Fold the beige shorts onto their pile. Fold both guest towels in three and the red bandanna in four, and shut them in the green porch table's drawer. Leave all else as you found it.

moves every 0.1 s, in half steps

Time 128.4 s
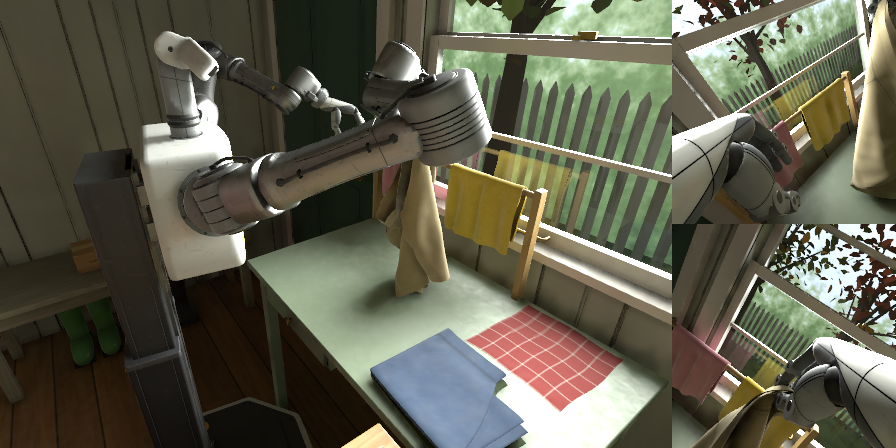C527 R555562511522593531569463562000t519551631i528562637m505558635r489553631e531532390 L508593575522596484404518478035t514475634i525424635m506424635r489423631e391534612

R495496496t503530482 L459566528493504502500t500501500i500499500m501500500r500499500
R495494496502502501500t504530482e497494503 L461566528493504502500t499504500i500497500m500497500r500497500
R494494498t504530482 L464562525493504502500t500501500i500500501m500499500r500499500
Rt503530482 L465558523493504502500t499504500i500497500m500496500r500496500
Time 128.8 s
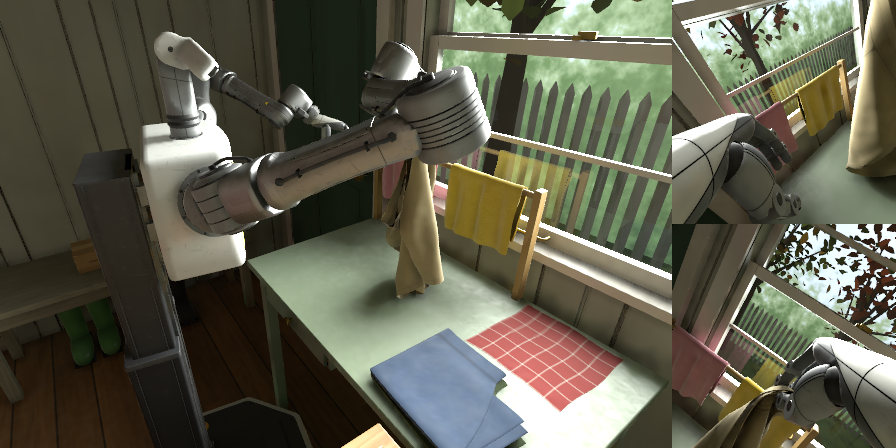C527 R554562511522592531570463561000t519551631i528562637m505558635r489553631e531531389 L501606581520596479403516480040t514477634i525421635m507421635r489421631e383541613

R495496496501500498500t503530482 L469554521493504502500t500500499i500499500m500499500r500499500
R495494496t503530482 L475544518493502502500t500503500i500497500m500497500r500497500
Rt503530482 L477536515494502501500t499506500i500494500m500494500r500495500
Rt503530482 L484522507497502500500t498509500i500491500m500491500r500491500
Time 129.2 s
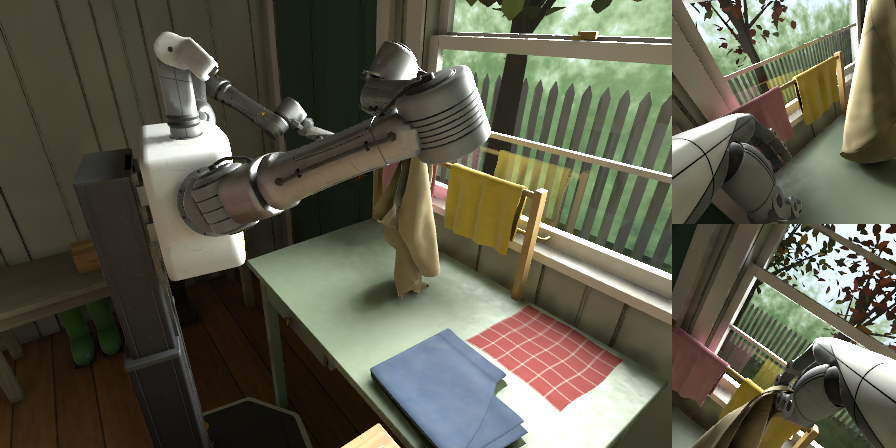C527 R554562511522592532570462561000t519551631i528562637m505558635r489553631e530531389 L494618586518595473403514481048t513481634i525417636m507417635r488416631e378545613

Rt503530482 L492508501497502500500t498510500i500489500m500490500r500490500
Rt503530482 Lt498511500i500489500m500490500r500489500
Rt503530482 L500496497t498509500i500491500m500491500r500491500
Rt503530482
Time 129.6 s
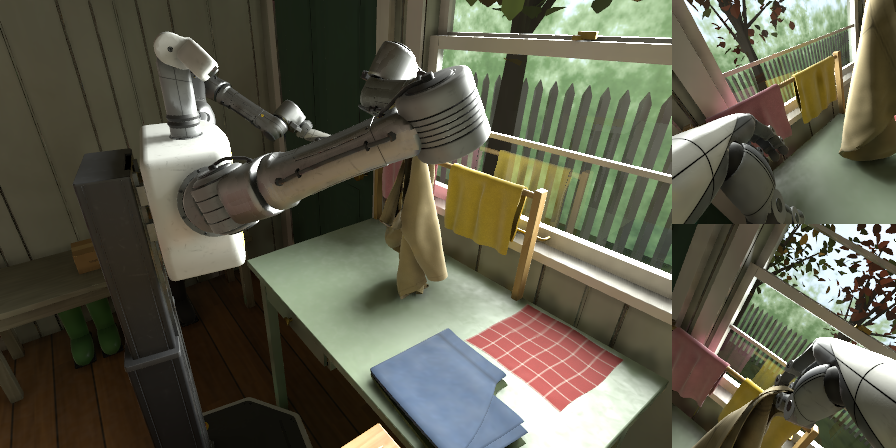C527 R554562511522592532570462561000t519551631i528562637m505558635r489553631e530531389 L494619586518594472402513482074t511494634i525403636m507404636r488403632e378545613

Rt503530482
Rt503530482
Rt503530482
R497496495t503530482
